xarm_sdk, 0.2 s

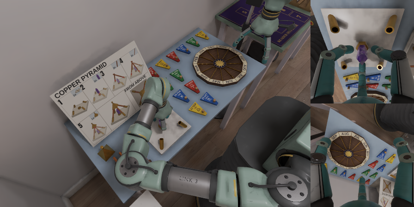R 402 -274 246, 0 0 -100, 0 100 0, 142, tips 0 -82 147, 71 41 147, -71 41 147. L 492 194 75, -1 -2 -100, 86 51 -2, 46, tips 0 31 147, 27 -15 147, -27 -15 147. Base. Camera 164 454 876, 43 -32 -84, -67 -74 -7
right.set_servo_cartesian([401.6, -273.9, 245.7, 180.0, -0.1, 179.8])
right.set_gripper_position(850)
right.move_thumb(0.0, -81.8, 146.7)
right.move_index(70.7, 40.8, 146.7)
right.move_middle(-70.7, 40.8, 146.7)
left.set_servo_cartesian([492.2, 194.3, 75.1, -179.0, 0.4, 120.7])
left.set_gripper_position(274)
left.move_thumb(0.0, 31.3, 146.8)
left.move_index(26.6, -15.2, 146.7)
left.move_middle(-26.7, -15.3, 146.5)
base.move(0.0, 0.0, 0.0)

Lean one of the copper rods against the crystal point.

right.set_servo_cartesian([401.5, -273.9, 245.7, 180.0, -0.1, 179.8])
left.set_servo_cartesian([491.2, 204.3, 101.8, -179.0, 0.5, 120.6])
left.set_gripper_position(277)
left.move_thumb(0.0, 31.4, 146.8)
left.move_index(26.8, -15.2, 146.7)
left.move_middle(-26.8, -15.4, 146.4)
base.move(0.1, 0.2, 0.0)
